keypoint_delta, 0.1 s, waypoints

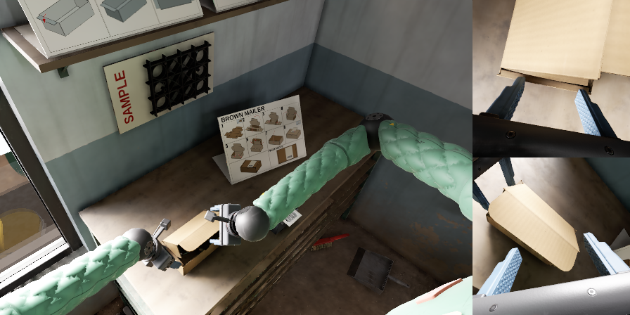R -9 817 541, -47 76 46, -4 -53 84, 86. L -150 952 501, 31 89 32, 71 0 -70, 70. Base. Camera 1026, 5 69 72, 100 -7 0

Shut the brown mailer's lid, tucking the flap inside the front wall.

R499500501501500499501501500 L503509501498501498498501498 B500500500
